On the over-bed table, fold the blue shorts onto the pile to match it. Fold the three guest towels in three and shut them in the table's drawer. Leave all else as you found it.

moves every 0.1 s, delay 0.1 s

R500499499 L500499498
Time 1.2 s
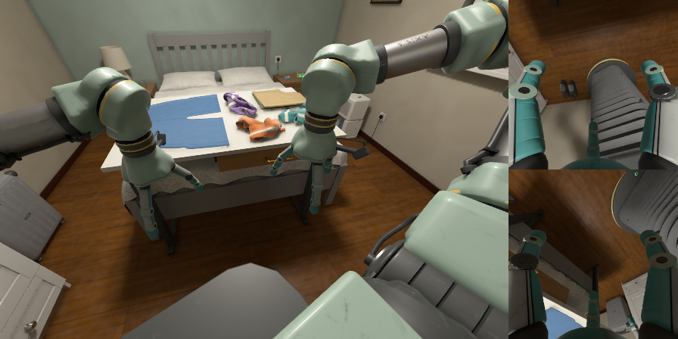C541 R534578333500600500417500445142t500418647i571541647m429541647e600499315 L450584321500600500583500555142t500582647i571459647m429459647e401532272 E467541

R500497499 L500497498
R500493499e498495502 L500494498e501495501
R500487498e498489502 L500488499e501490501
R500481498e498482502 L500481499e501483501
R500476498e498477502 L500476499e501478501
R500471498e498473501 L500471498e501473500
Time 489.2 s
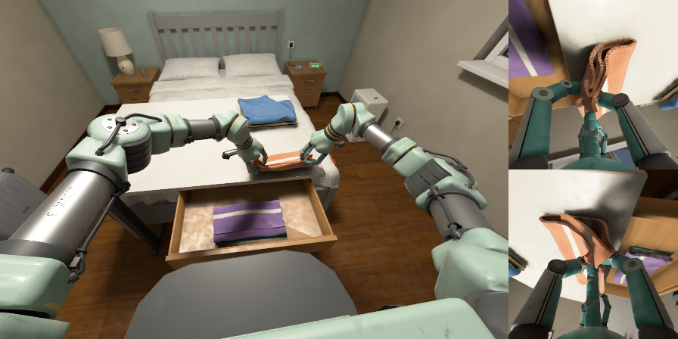C548 R554631387460591514467500406002t500493645i513508646m496501647e605579313 L508631379534591525441500581008t500498645i519486643m496491649e441554316 E492548

R499470502 L498471502
R499470501 L498469501
R499470500 L498470499
R498471498 L498470498501501501500
R496471497501500500500 L496472496
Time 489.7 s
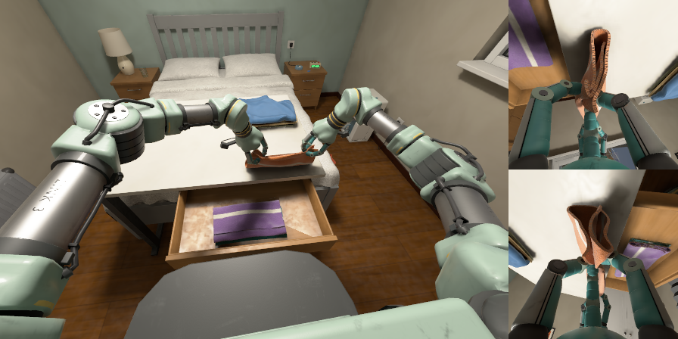C548 R554620388460591514467500406002t500493645i513508646m496501647e605572315 L507619381534591525441500580008t500498645i519486643m496491649e440547316 E492548

R494471495 L494471494502500501500
R492471492502500500500 L490472492502500500500
R490472491 L489473490502500500500
R491477491502500500500 L489477491
R493483493 L491483492501500500500
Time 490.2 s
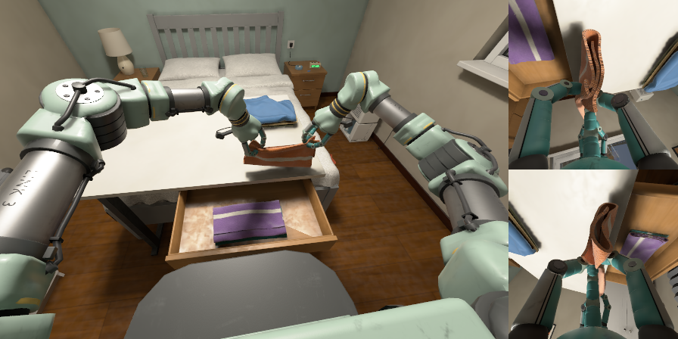C548 R551608386460590516467502406002t500493645i513508646m496501647e607567315 L505607379534590527441498581008t500498645i519486643m496491649e435538315 E492548

R496490495 L494490495
L497495496
hold
L499498498
hold
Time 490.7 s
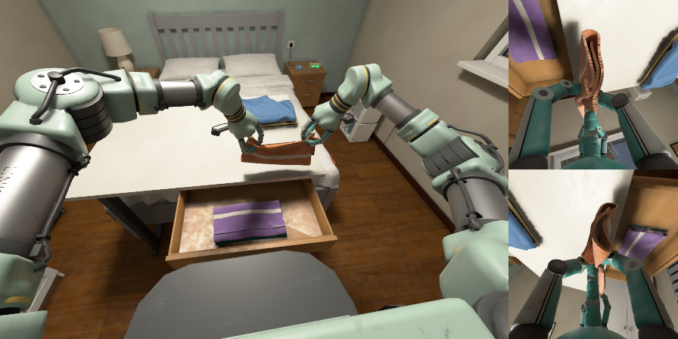C548 R549603384460590516467503406002t500493645i513508646m496501647e608566315 L503603377534590528441497580008t500498645i519486643m496491649e432534314 E492548

hold
hold
hold
R496498494 L495499494
R491498488 L490499488
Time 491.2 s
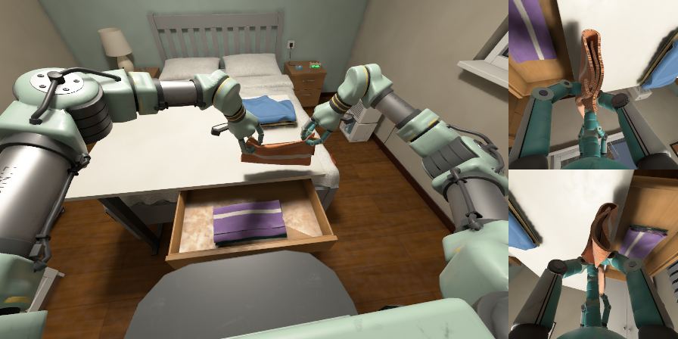C548 R549604384460590516467502406002t500493645i513508646m496501647e608566315 L503603377534590528441497580008t500498645i519486643m496491649e432534314 E492548

R484498481 L482499481
R478498476501500501500 L477498476e476491493
R475499474 L474499473
R475500473 L474500473
R476500475 L474501475500501501500
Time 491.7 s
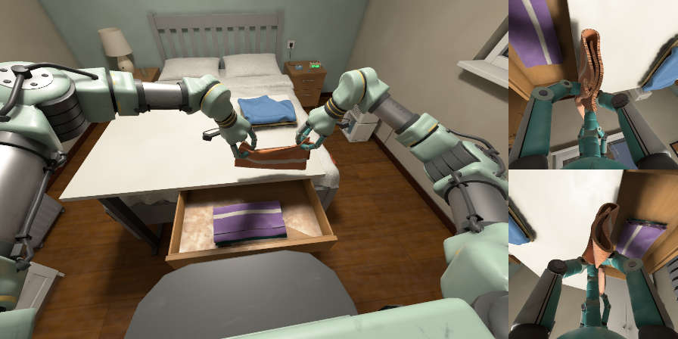C548 R543604377459590517467503406002t500493645i513508646m496501647e609568313 L497603370534590528441497580008t500498645i519486643m496491649e423531311 E492548

R476500476 L474501477
R475500479 L474501479
R475501480 L474502480
R473504481e486512506 L472505481
R472508481 L470508481
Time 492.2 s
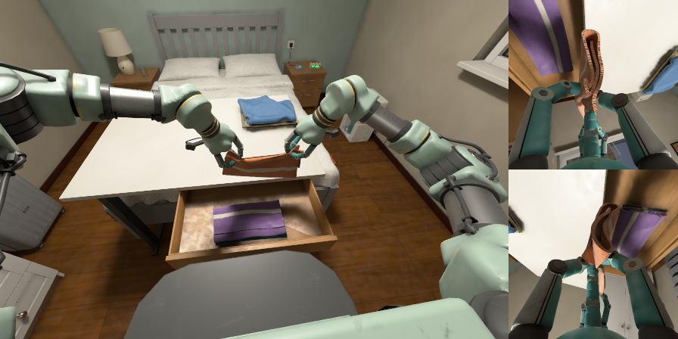C548 R532604368459590517467503406002t500493645i513508646m496501647e608571314 L486604361533590528441496581008t500498645i519486643m496491649e411529306 E492548

R470513481 L469513482
R471517482 L470518482
R475521484 L474522485
R481523488 L480524488
R488526493 L487526493
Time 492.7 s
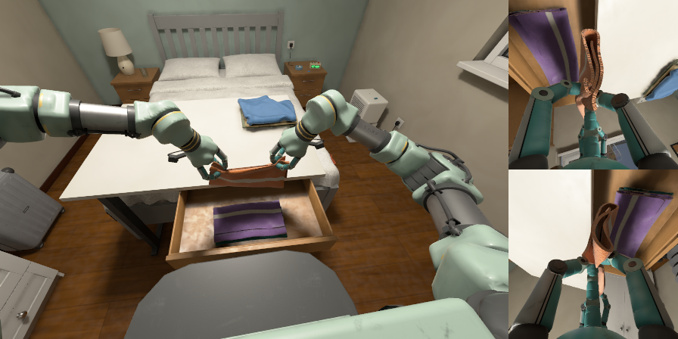C548 R521611361459590517467503406002t500493645i513508646m496501647e603577315 L474611354533590528441497581008t500498645i519486643m496491649e400532300 E492548

R494528497 L493528496
R497531500 L496531500e503519505
R499532501 L497533501
R499534500 L498534500
R500533497 L499534497
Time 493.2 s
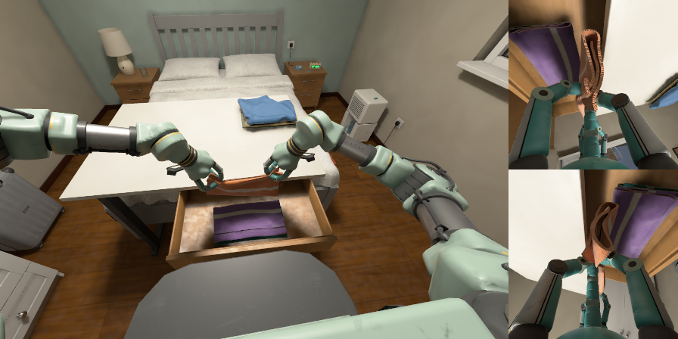C548 R517623359459590517467503406002t500493645i513508646m496501647e600585314 L470623353533590528441497581008t500498645i519486643m496491649e398539301 E492548

R501532494 L500532493
R502531490 L500531490
R502529486 L501530486
R503528483 L501529483
R503526479 L502527479500500500500e500520499
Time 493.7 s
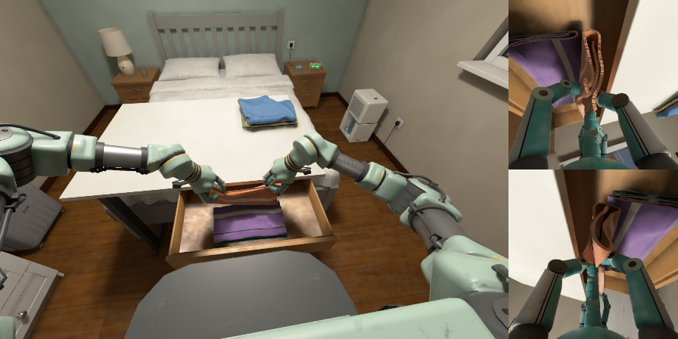C548 R517638357459590517467502406002t500493645i513508646m496501647e600593309 L471638350533590528441497581008t500498645i519486643m496491649e399549301 E492548

R504525477 L502525477
R504524475 L502524475
R504523475 L503524474
R505523474499500499500 L503523474499500500500
R505522474 L503522474498500500500
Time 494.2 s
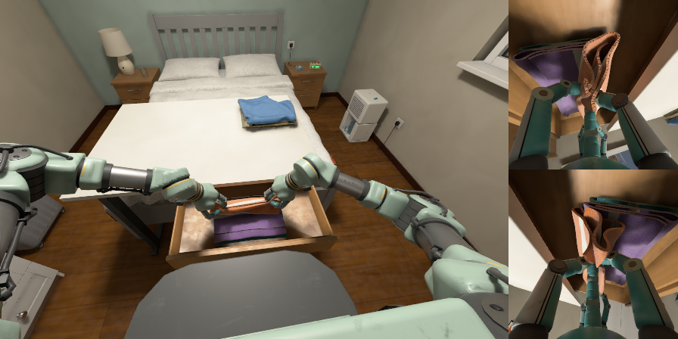C548 R518649348459590517467503406002t500493645i513508646m496501647e603599302 L472649341534590528441497581008t500498645i519486643m496491649e397559300 E492548

R505521474498500499500 L502521473e499518496
R504519474498499500500 L502520473498500500500
R504516477 L501517476498500500500
R504512481499500500500 L501512481
L500507488
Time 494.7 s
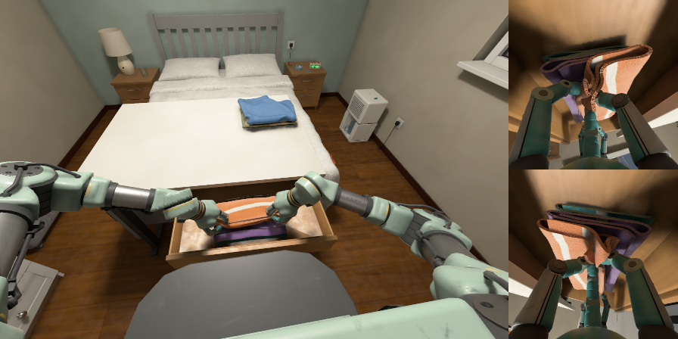C548 R520658337459590514468500405002t500493645i513508646m496501647e606604295 L473658330534590526441499581008t500498645i519486643m496491649e396567298 E492548

R502502494
hold
hold
hold
R503500497499500499500 L501501497
R504501494 L503502496499500501500
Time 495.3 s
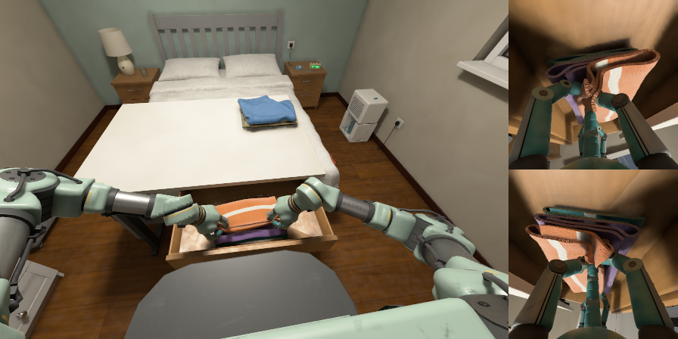C548 R521660335459590514467500405002t500493645i513508646m496501647e607605294 L474660328534590525441500581008t500498645i519486643m496491649e396569297 E492548

R506502493 L504503495
R506502492499500499500 L504503495
L503502496499501500500
R503500496
hold
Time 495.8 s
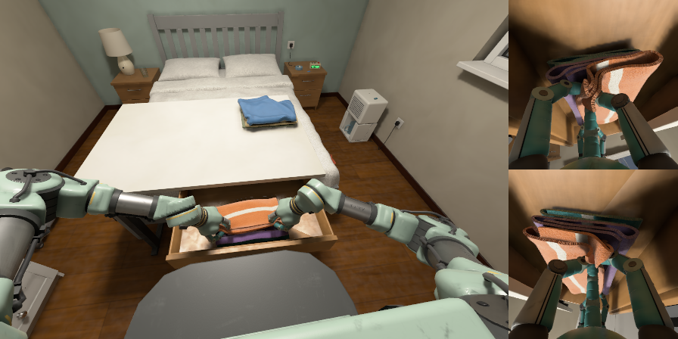C548 R522661333460591513468499405002t500493645i513508646m496501647e608605293 L475661327534591525441500581008t500498645i519486643m496491649e397571297 E492548

hold
hold
R502499498t500524483i468481474m532483469 L500500498499500501500t500476482i478516486m535525465
R502499497499500499500t500512491i478487485m520490482 L500500497t500490491i485512492m523518478
R502499496498500499500t500491499i499498497m495504496 L501500497498500500500t500514500i498504500m497502494
R502499496t500483501i513506501m479513500 L501499496t500528502i506499503m479492498
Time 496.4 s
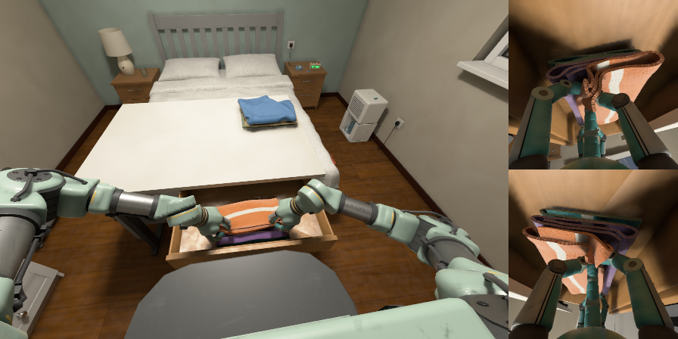C548 R522661332460591513468499405003t500492645i513508646m495501646e608604293 L476661326534591524441501581006t500500645i520487643m496492648e397570298 E492548

R501499496498500499500t500478502i515508501m477516501 L501499496498500500500t500530502i507497504m477491499
R501498496t500478502i516508501m477516502 Lt500527501i508497503m477489500
R500498497498500500500t500483501i507504501m490506501 L501498497499500500500t500519499i504498501m488495500
R500498497t500489500i502501500m498501500 L501499497499500500500t500512499i501499500m497499500
R500498497498500500500i499499500m503498500 L501498497498500500500t500504500i496502499m502501500
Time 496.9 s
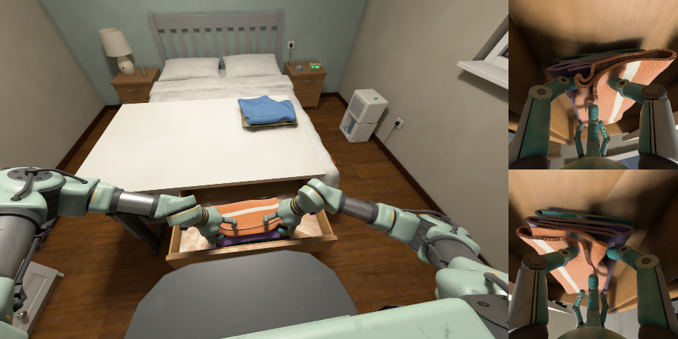C548 R523661331461592510468497405053t500464646i528516647m470517646e609604293 L476661325534592521441503581052t500537645i527484647m470483646e398570298 E492548

Rt500498500 L501498497t500485497i483510493m516509494
R500498497498500500500t500501500 L501498497498500500500t500473493i471517485m528516487
R500498497t500503500i499500500 Lt500469489i469518480m531518482
R500498496498500499500t500504501 L501499497498500499500t500480492i480512487m521512488
Rt500501500i495498499m504498499 L500498497t500491498i488506495m512504496
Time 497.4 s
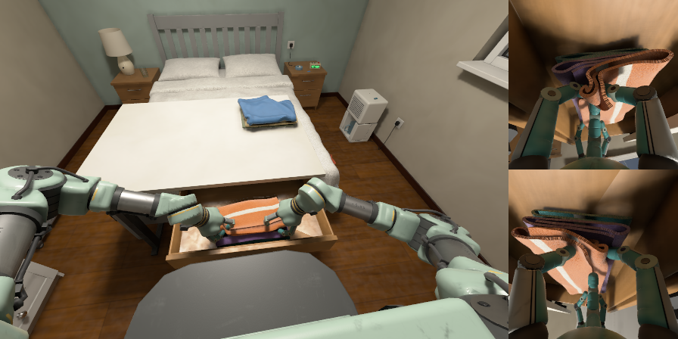C548 R523660330461592508467494406050t500463646i527515646m473515646e609604293 L476661324534592519441505581012t500518641i510495639m487497639e398570298 E492548

R500499497t500514496i481489492m519489492 L500498497t500497501i495502500m505499501
Rt500525490i469482483m530482483 Lt500500502i498500502m502497502
Rt500525490i472484483m528484483 L500499498t500500501i499500501m501497501
Rt500512496i487493494m513493494 Lt500500501i499500501m500497501
Rt500502502i495499501m506499501 Lt500500501i500500501m500497501
